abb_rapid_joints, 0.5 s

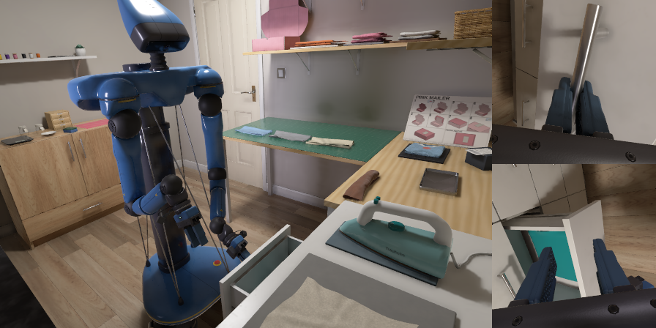R joints -3 -13 141 -1 -95 -88, 426 -206 769, 53 0 -85, -85 0 -53, 45. L joints -45 -6 81 -60 -45 -11, 479 4 556, 85 0 -53, 53 1 85, 12. Torso joints 494. Base. Camera 1132 -722 1380, -63 69 -36, 76 65 -6
T_ROB_R: MoveAbsJ [-2.5,-13.3,140.6,-1.5,-95.4,-88.0], vmax, fine, tool0;
T_ROB_R: g_MoveTo 45.0;
T_ROB_L: MoveAbsJ [-45.4,-5.7,80.6,-59.9,-44.5,-10.5], vmax, fine, tool0;
T_ROB_L: g_MoveTo 11.7;
Set_torso [493.6];
Set_base [0.0,0.0,0.0];

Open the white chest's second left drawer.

T_ROB_L: MoveAbsJ [-47.1,-7.2,81.9,-60.3,-45.8,-9.4], vmax, fine, tool0;
T_ROB_L: g_MoveTo 0.0;
